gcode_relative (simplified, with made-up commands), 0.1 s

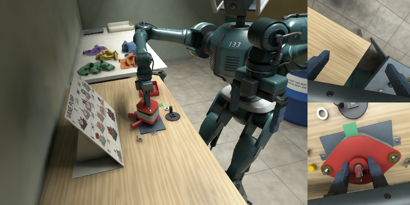R 447 -140 107, 0 -1 -100, 28 96 -1, 36. L 406 389 289, 0 0 -100, 0 100 0, 110. Base. Camera 850 689 624, -41 -77 -49, -86 50 -8

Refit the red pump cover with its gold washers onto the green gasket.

T1 G91 G1 X0.7 Y0.3 Z-2.7 A0.0 B0.0 C0.0 S25.6
